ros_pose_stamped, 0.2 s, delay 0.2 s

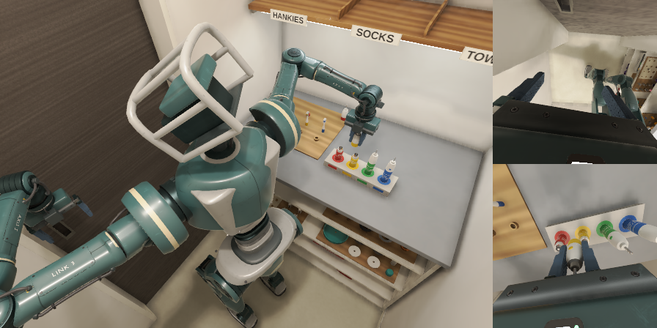R -83 -546 154, 1 0 -100, -99 -11 -1, 26. L 311 402 251, 0 0 -100, 0 -100 0, 110. Base. Camera -375 241 943, 51 -40 -76, -69 -72 -9
right_pose: {position: {x: -0.0833, y: -0.5464, z: 0.1545}, orientation: {x: -0.744, y: 0.668, z: -0.002, w: 0.002}}
right_gripper: {position: 0.0263}
left_pose: {position: {x: 0.3112, y: 0.4022, z: 0.2510}, orientation: {x: 1.000, y: 0.001, z: 0.001, w: 0.000}}
left_gripper: {position: 0.1100}
base: {forward: 0.0000, left: 0.0000, turn_left: 0.000}

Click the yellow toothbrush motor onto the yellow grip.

right_pose: {position: {x: -0.1059, y: -0.5332, z: 0.1383}, orientation: {x: -0.744, y: 0.668, z: 0.000, w: 0.001}}
right_gripper: {position: 0.0004}
left_pose: {position: {x: 0.3113, y: 0.4019, z: 0.2510}, orientation: {x: 1.000, y: 0.001, z: 0.001, w: 0.000}}
base: {forward: -0.0002, left: 0.0001, turn_left: 0.000}
